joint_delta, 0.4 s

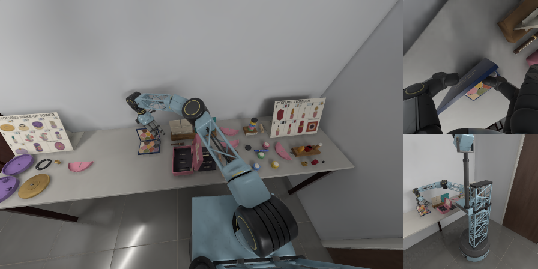R joints -19 81 65 49 116 -84 14, 730 565 898, -9 -9 -99, -65 -75 12, 45, tips 0 -36 158, 30 123 158, 0 33 160, -30 125 157. Torso joints 558. Base. Camera 17 200 1703, 63 -3 -78, -5 -100 0

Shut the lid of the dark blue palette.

R520480504568503512540499t500500500i500502498m500500500r500499500
